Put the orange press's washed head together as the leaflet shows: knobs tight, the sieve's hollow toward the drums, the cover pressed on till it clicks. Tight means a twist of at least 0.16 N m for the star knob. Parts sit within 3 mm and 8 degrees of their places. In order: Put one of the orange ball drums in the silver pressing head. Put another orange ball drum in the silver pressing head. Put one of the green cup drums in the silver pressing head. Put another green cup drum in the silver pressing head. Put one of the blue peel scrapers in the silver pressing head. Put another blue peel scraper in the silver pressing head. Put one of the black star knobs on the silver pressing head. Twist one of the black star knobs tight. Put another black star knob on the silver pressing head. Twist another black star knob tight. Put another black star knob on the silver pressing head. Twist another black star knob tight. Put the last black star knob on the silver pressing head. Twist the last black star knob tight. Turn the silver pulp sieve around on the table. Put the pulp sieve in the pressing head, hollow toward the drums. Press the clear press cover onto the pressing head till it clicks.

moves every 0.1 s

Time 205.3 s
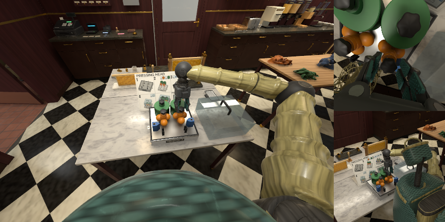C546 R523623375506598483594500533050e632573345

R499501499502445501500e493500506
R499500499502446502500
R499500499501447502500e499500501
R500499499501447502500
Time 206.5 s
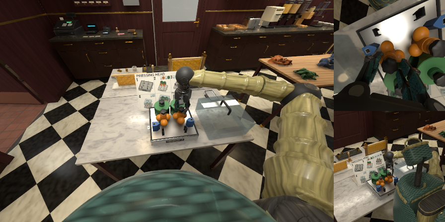C546 R523623375503600506409500542050e636573342

R500500500498452501500
R501500500498452500500
R500500500498451499500
R499500500497451499500
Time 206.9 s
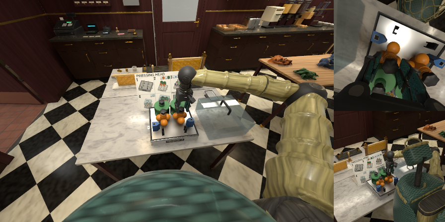C546 R523623374499600504405500470050e638571340

R499499500498452499500
R499499500498455499500
R499500500499469499500
R499500500500484499460
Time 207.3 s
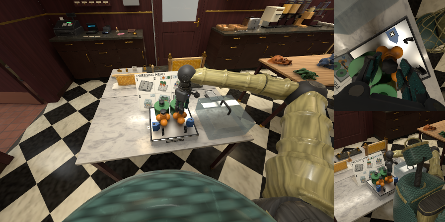C546 R523623375500600500441500419050e637570341

R500500500500494500460
R500500499500499500460
R500500500500501500465
R500500500500503500500
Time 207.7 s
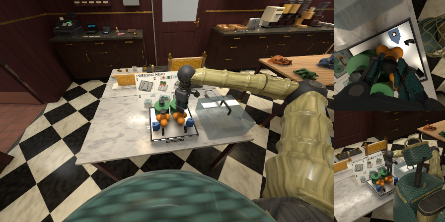C546 R523623375500600500445500416035e637569341

R500500500500514500500
R500500500500528500500
R500500500500540500500
R500500500500546500500
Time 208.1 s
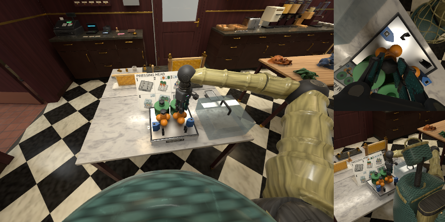C546 R523623375500600500418500443035e637568341

R500500500500549500500
R500500500499550500500
R500500500499550500500
R500500500500550500500
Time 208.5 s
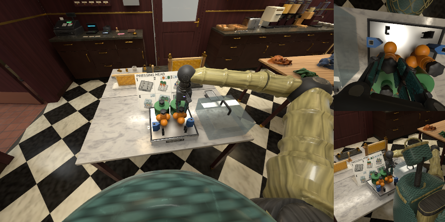C546 R523623375500600500401500516035e637565341

R500500500500550500500
R500500500500550500500e500537503
R500500500500550500500
R500500500500554500500
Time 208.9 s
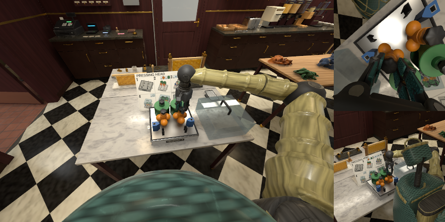C546 R523623374500600500438500578035e637572341

R500500500500552500500e501504500
R501500500500550500500
R501500500500551500500e501501500
R500500500500550500500
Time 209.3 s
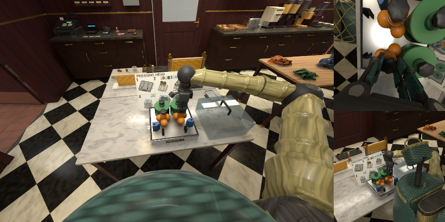C546 R523623375500600500512500599035e637573341

R500500500500550500500e500500501
R501500500500550500500
R501499500500550500500e501501500
R500499500500550500500
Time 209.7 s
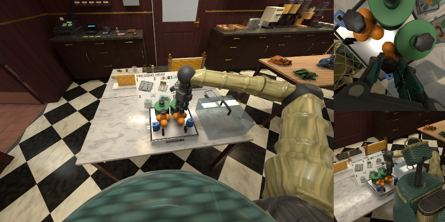C546 R523624375500600500578500563035e637573341

R500499500500550500500
R501499500500550500500e502500499
R501499500500550500500
R500499500500550500500
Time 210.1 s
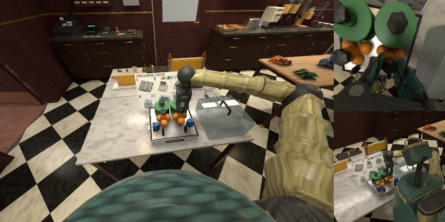C546 R523624374500600500600500491035e637573341

R500499500500550500500e500499500
R501499500500550500500
R500499500500548500500e502500499
R500499500500544500500
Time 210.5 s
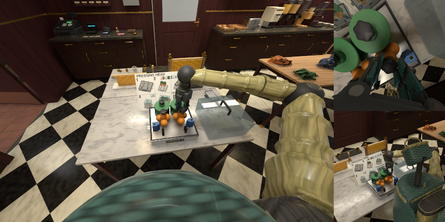C546 R523624374500600500567500425035e637572341

R500499500500529500500
hold
R501499500500502500500
hold
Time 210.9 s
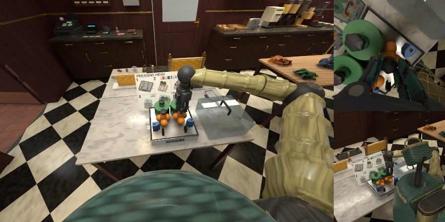C546 R523624374500600500545500411035e637571341

R501499500500500500514
hold
hold
hold
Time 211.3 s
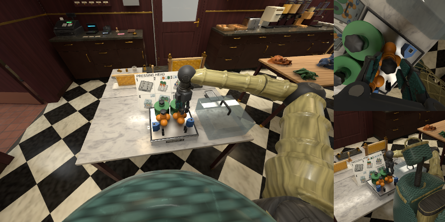C546 R523623375500600500545500411049e637571341

R498500500500498500500
R499500500500484500500e499504501
R500500500500466500500
R500501500500455500500
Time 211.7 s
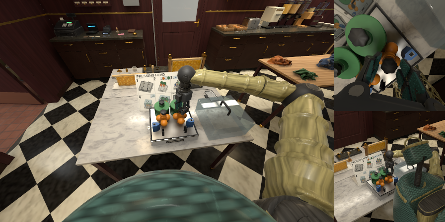C546 R523624375500600500566500425049e637573341

R499501499501451500500e500501500
R499500499501451500500
R500500500500450500500e500504501
R500499500500450500500
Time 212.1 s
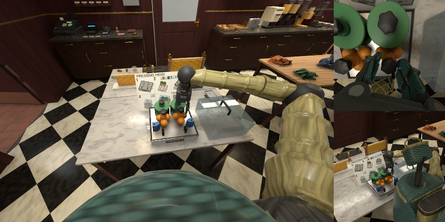C546 R523624375500600500600500491049e637573341

R499500499500450500500
R499499500500451500500e501501500
R500500500500451500500
R500500500500451500500e500502501
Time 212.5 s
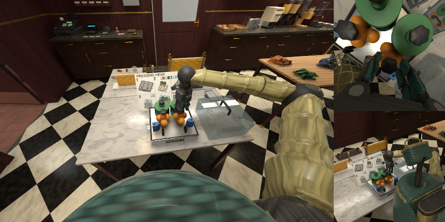C546 R523624375500600500578500562049e637573341

R500499500500450500500
R499500499500450500500e501501500
R499500500500451500500
R500500500500451500500e500502501
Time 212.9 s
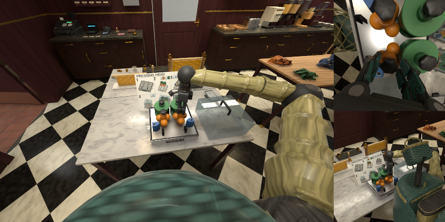C546 R523624375500600500513500599049e637573341

R500499500500451500500
R500500500500451500500e500502501
R499499500500450500500
R499500499500450500500e500502501
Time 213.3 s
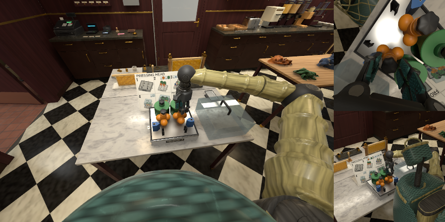C546 R523623375500600500441500581049e637573341

R500500500501450500500
R500500500500451500500
R499499500500451500500
R499500500500451500500
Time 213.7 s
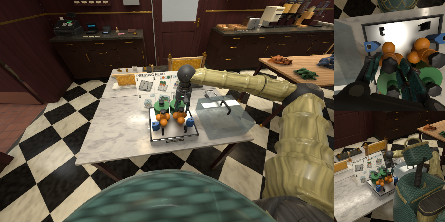C546 R523623375500600500402500517049e637572341

R500500499500451500500
R500500499500450500500
R500500500500450500500
R499499500500450500500
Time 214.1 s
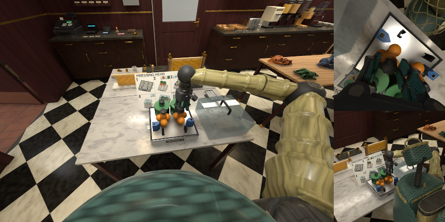C546 R523623375500600500417500444049e637571341

R499499500500460500500
R499500500500477500500
R500500500500490500460
R500500500500497500460
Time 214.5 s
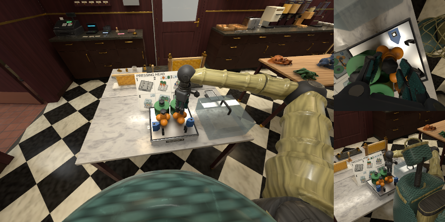C546 R523623375500600500446500416048e637570341

R500500500500500500460
R500500500500501500464
hold
hold
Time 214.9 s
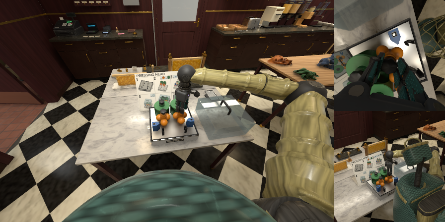C546 R523623375500600500446500416035e637570341

R500500500500507500500
R500500500500521500500
R500500500500534500500
R500500500500543500500
